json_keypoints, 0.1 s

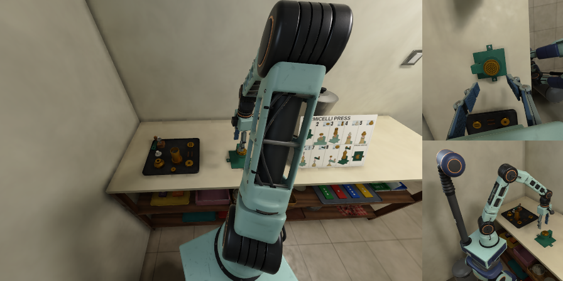R 427 -229 960, 2 -1 -100, -97 23 -2, 75. Base. Head -22 45. Camera -5 104 1498, 66 -27 -71, -38 -93 0
{"arm": {"points": [425.3, -227.8, 1079.8, 473.4, -239.7, 960.7, 381.0, -217.7, 959.0]}, "base": [0.0, 0.0, 0.000], "head": [-0.385, 0.784]}

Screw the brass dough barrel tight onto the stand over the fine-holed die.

{"arm": {"points": [445.2, -177.4, 1110.8, 493.6, -184.6, 991.4, 399.6, -171.1, 990.2]}}
